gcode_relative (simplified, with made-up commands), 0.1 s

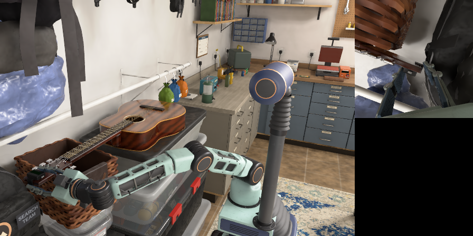R 630 564 1056, 99 -8 -13, -1 80 -60, 57. Camera -148 1193 1622, 37 -86 -35, -91 -41 3

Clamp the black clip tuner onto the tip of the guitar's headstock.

G91 G1 X0.0 Y0.0 Z0.0 A0.0 B0.0 C0.2 S72.1
